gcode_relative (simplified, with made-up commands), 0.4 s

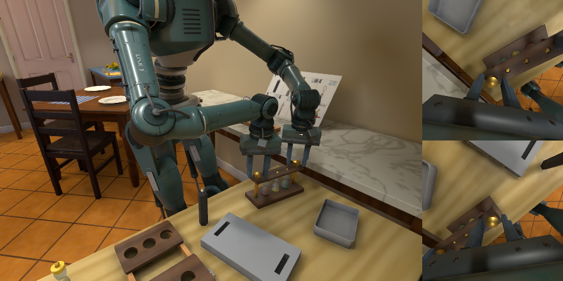R 369 -90 106, 0 -1 -100, -83 -56 1, 38. L 456 43 106, 0 0 -100, -97 -24 0, 38. Base. Camera 550 -672 483, -46 79 -41, 86 51 -1

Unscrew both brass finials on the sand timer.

T1 G91 G1 X0.0 Y0.1 Z0.2 A0.0 B-0.3 C-25.2 S0.0
T2 G91 G1 X0.2 Y0.9 Z-0.1 A0.2 B0.4 C-25.3 S0.0
